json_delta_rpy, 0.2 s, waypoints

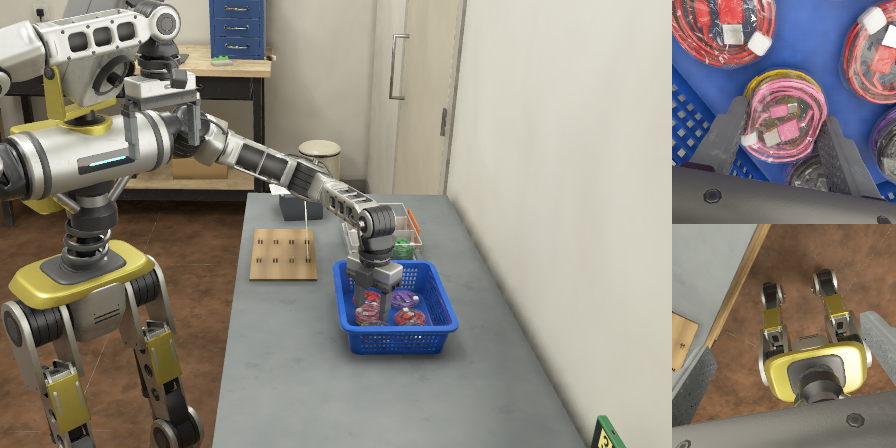R 278 22 419, 0 0 -100, 0 -100 0, 110. L 481 369 30, 0 0 -100, 100 8 0, 52. Base. Camera 1290 -627 805, -62 67 -41, 72 69 4

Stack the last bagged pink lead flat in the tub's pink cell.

{"left": {"position": {"x": 0.0, "y": 0.0, "z": 29.0}, "rotation": {"roll": 0.0, "pitch": -0.1, "yaw": 0.0}}, "base": {"forward": -0.2, "left": 0.0, "turn_left": 0.0}}
